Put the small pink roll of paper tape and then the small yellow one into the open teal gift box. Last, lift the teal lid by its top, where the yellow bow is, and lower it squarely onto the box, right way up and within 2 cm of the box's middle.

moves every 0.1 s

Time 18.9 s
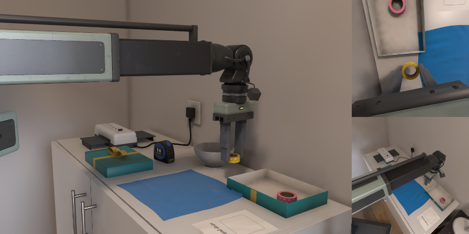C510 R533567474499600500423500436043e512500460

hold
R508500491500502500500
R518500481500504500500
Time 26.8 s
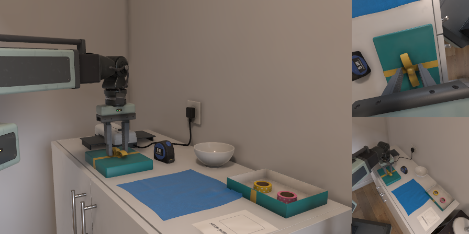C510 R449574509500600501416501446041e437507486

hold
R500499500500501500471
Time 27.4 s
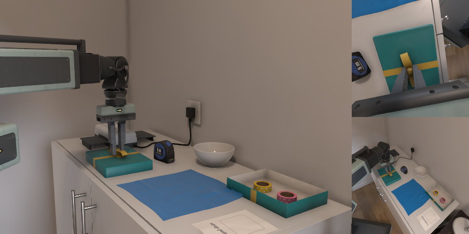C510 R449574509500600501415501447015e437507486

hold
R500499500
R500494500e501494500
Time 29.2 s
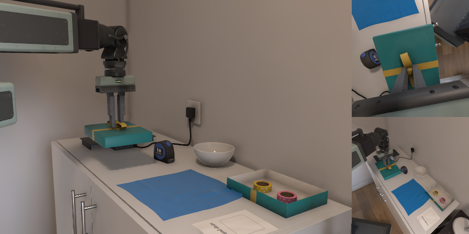C510 R449552509500600501415501447015e437485486

R514500491500499500500
R528500483
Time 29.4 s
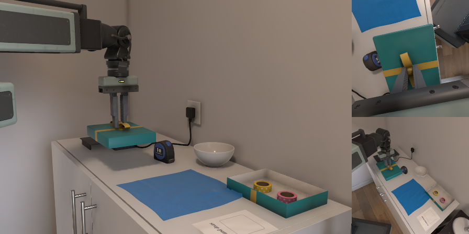C510 R453552506500600501416500446015e439485485

R540500476501500500500
R547500472
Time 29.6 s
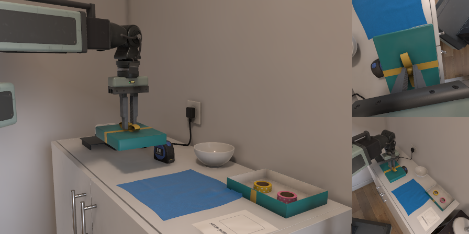C510 R462552501500600502416501446015e446485481

R548500471501500499500
R549500471
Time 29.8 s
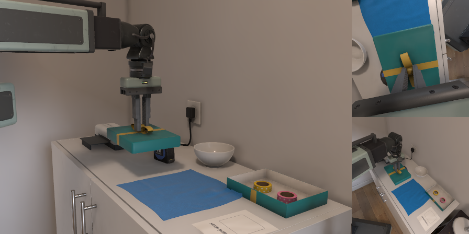C510 R472552495500600503416501446015e455485475

R548500471500499499500
R548500472500499499500
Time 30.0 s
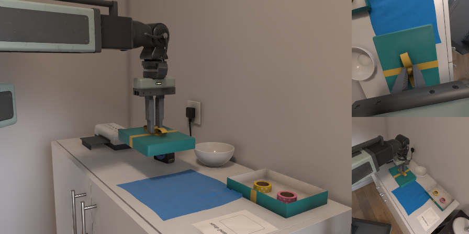C510 R483552489500600503416501446015e463485470

R547500472501499498500
R547500472
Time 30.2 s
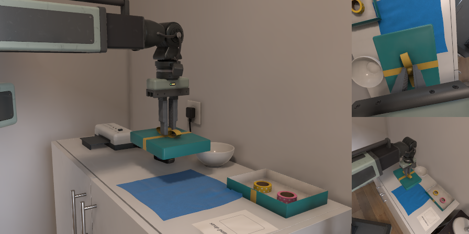C510 R492552483501600504416503445015e471485465

R548500471501500499500
R549500472
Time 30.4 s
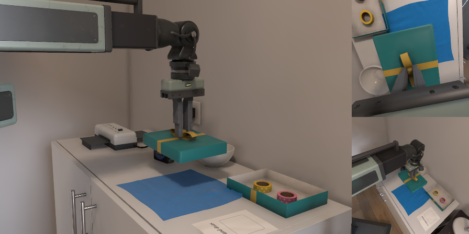C510 R502552477501600505416503445015e480485460

R548500472501500499500
R547500472
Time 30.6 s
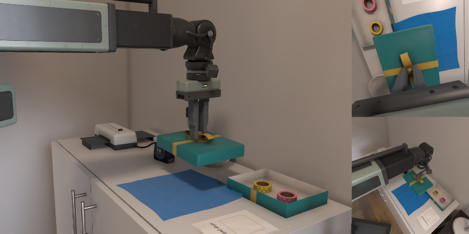C510 R513552471501600506416504445015e489485455

R546500472501499499500
R548500472
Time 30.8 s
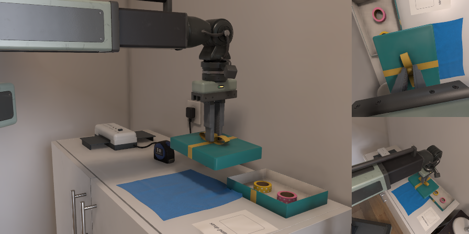C510 R522552465501600506417505445015e498485450

R548500472
R548500471500500499500
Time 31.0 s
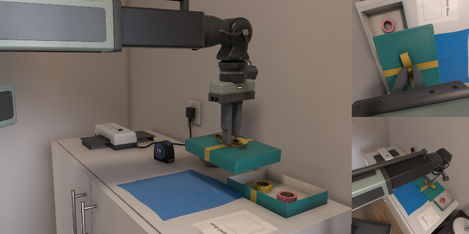C510 R532552460501600507417505445015e507485445

R548500471501500498500
R547499472
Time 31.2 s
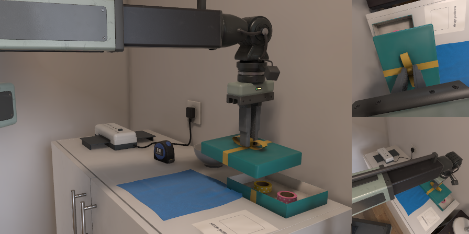C510 R543552453502600508417506445015e516485440

R544500474501500499500
R533500481
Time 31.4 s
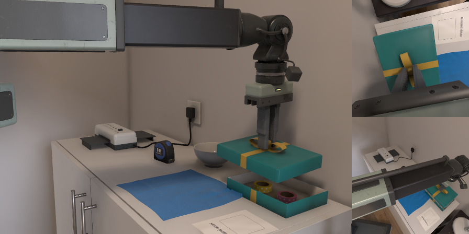C510 R552552448502600508417507444015e525485435

R520500488
R508500495
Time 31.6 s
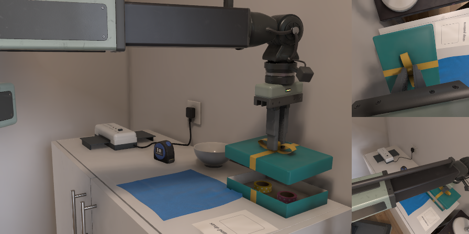C510 R555552446503600508417507445015e529485432

R502500498
hold
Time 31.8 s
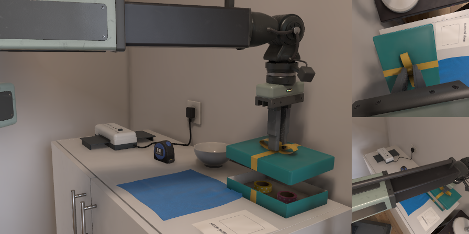C510 R555552446503600508417507444015e530485432

hold
hold
R500505501e500505500
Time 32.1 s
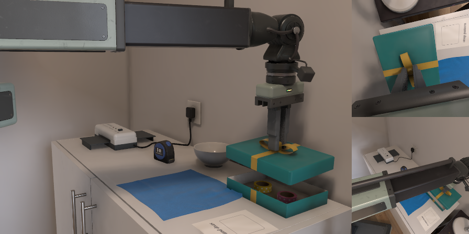C510 R555552446503600508417507445015e530485432

R500513500e500514500
R500522500e501520500
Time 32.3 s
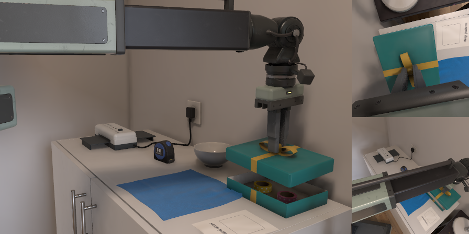C510 R555554446503600508417507445015e530488432

R500526500e501523500
R500526500e501524500
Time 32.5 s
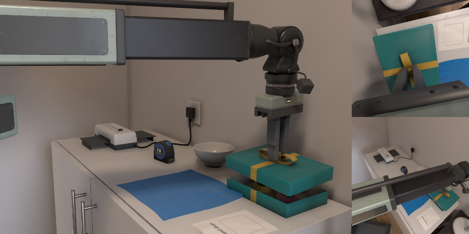C510 R555559446503600508417507445015e530493432

R500522500e500522499
R500514500e500514499
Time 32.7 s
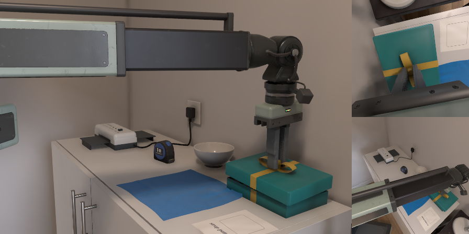C510 R555564446503600508417507445015e530497432

hold
hold
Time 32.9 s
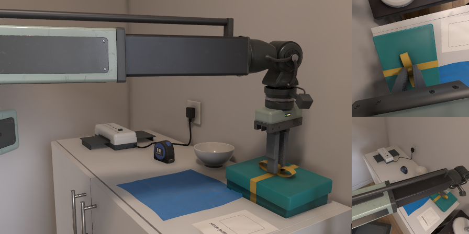C510 R555566446503600508417507445015e530499432

hold
hold
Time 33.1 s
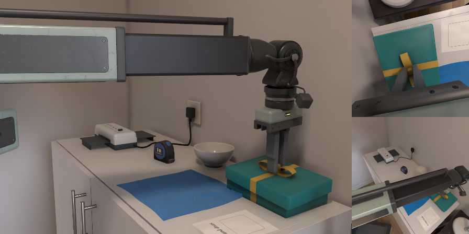C510 R555566446503600508417507445015e530499432

R501500504
R501500507
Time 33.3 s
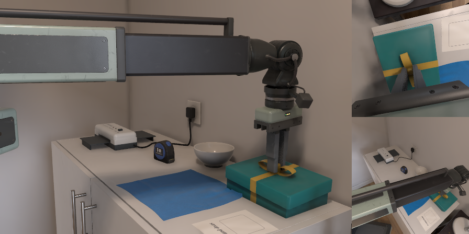C510 R555566447503600508417507445015e530499433

R502500509
R502500507
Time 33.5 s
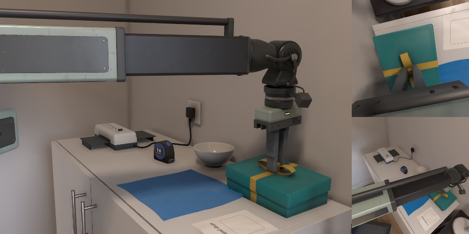C510 R556566449503600508417507444015e530499434

R501500504
hold
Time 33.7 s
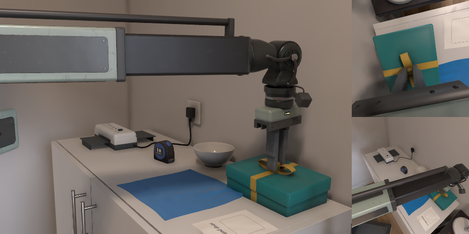C510 R556566450503600508417507444015e531499435

hold
hold
R500505500e500505499
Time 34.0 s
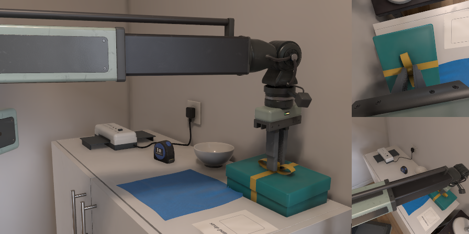C510 R556566450503600508417507444015e530499435

R500512500e500513500
R500519500e500519500
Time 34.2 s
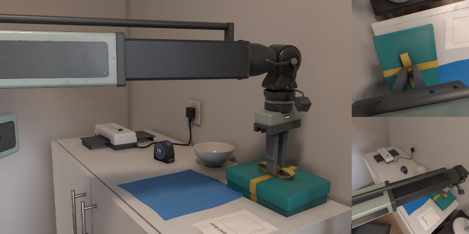C510 R556569450503600508417507445015e530501435

R500518500e500519500
R500512500e500512500
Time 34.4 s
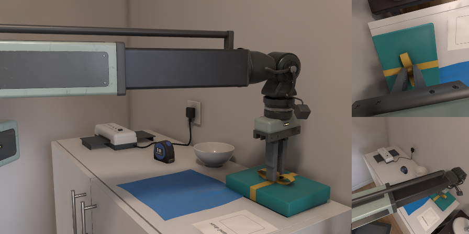C510 R556572450503600508417507445016e530505435

hold
hold
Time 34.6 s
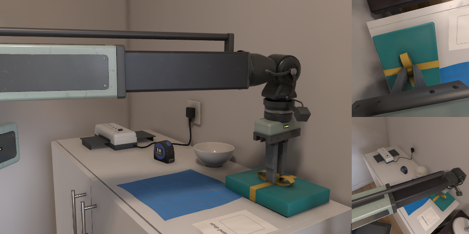C510 R556573450503600508417506445016e531506435

hold
R500500500501499500519
hold
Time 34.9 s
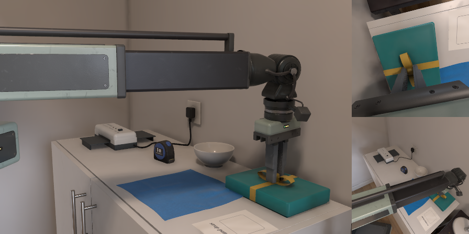C510 R556573450502600508417507444016e531506435

hold
R500500500500500499500
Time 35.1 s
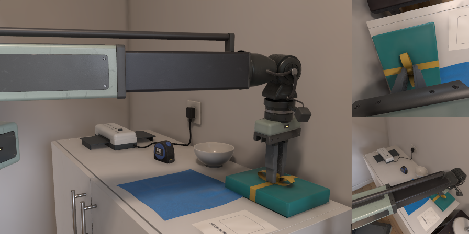C510 R556573450502600508417506444024e531506435

hold
R500499500
